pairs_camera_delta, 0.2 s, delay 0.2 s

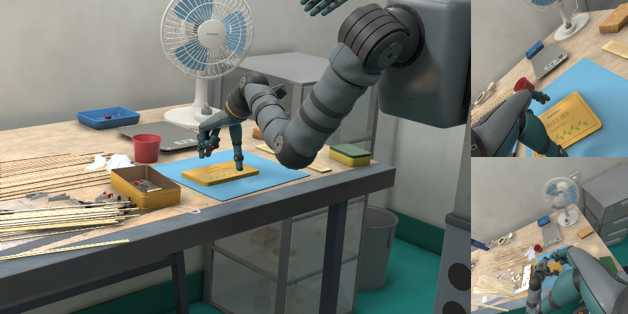R 178 -350 1679, -69 64 -35, -35 13 93, 96, tips 15 -12 123, 21 106 124, 4 106 125, -13 107 122, -28 104 102. L -32 5 1803, -6 95 30, 68 26 -69, 96, tips 15 12 123, 24 -106 124, 7 -107 125, -10 -40 66, -22 -39 60. Camera 584, 6 -95 -30

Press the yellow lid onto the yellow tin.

R: position x=+0 y=+0 z=+0 rotation rx=+0.1 ry=+0.0 rz=+0.0 | L: position x=-2 y=+22 z=+7 thumb thumb_x=+0 thumb_y=+0 thumb_z=+0 index index_x=+0 index_y=+0 index_z=+1 middle middle_x=-1 middle_y=+1 middle_z=+0 ring ring_x=+0 ring_y=+0 ring_z=+0 little little_x=+0 little_y=+0 little_z=+0
